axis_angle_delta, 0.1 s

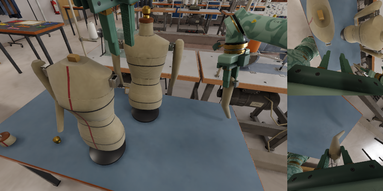R 603 -361 260, -22 -17 -96, 47 -88 5, 35. L 454 32 470, 20 -1 -98, 73 -66 16, 31. Base. Head -2 41. Camera 195 -3 558, 75 -2 -66, -3 -100 0

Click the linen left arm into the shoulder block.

right position: -0.8 1.3 -0.1; rotation: 0.30 -0.10 -0.95 10.0; gripper: 2.6
left position: 0.2 1.0 -0.1; rotation: 0.25 -0.26 -0.93 5.9; gripper: 2.7
